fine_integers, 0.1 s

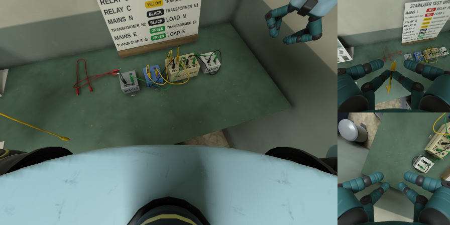R 460 -334 324, 0 0 -100, 68 73 0, 33, tips 19 -24 109, 19 24 109, -19 17 131, -19 -17 131. L 283 369 579, 71 6 -70, 8 -100 0, 32, tips 19 24 109, 19 -24 109, -19 -13 131, -19 3 126. Base. Head 0 68. Camera 110 -2 593, 38 0 -93, 0 -100 0
46013,-33395,32366,-11485,-29226,17,3253,1857,-2433,10893,1857,2440,10933,-1857,1672,13116,-1857,-1675,13110,28256,36885,57879,-28678,-1189,-12048,3198,1857,2394,10942,1857,-2424,10916,-1857,-1296,13089,-1857,326,12632,0,0,0,12,11802

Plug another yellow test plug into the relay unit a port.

45936,-33252,32442,-11490,-29242,36,3252,1857,-2438,10898,1857,2447,10939,-1857,1715,13123,-1857,-1670,13115,28157,37055,57858,-28689,-1200,-12066,3190,1857,2400,10947,1857,-2438,10925,-1857,164,12404,-1857,-1104,11792,1,10,4,-1,11802
